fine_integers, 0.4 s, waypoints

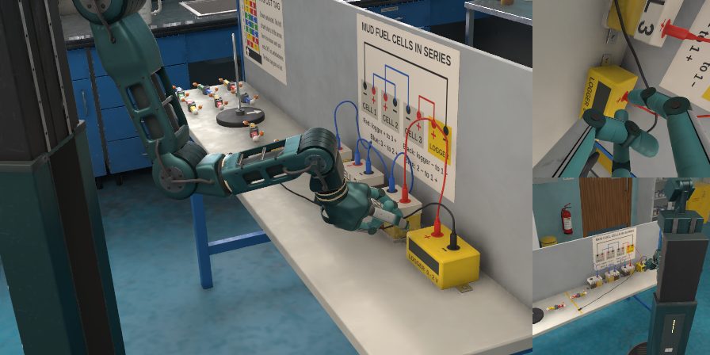R 560 57 87, 73 42 -54, 55 9 83, 27, tips 0 29 106, 16 9 152, -15 9 152. Base. Camera 603 -1206 743, -20 89 -40, 98 19 -7
55966,5695,8677,14355,19851,12224,2686,0,2929,10623,1576,910,15250,-1534,885,15245,0,0,0

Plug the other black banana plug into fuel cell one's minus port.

46481,16928,6529,19906,19690,10357,2649,0,2914,10603,1578,890,15197,-1557,907,15185,-3,-1,-1
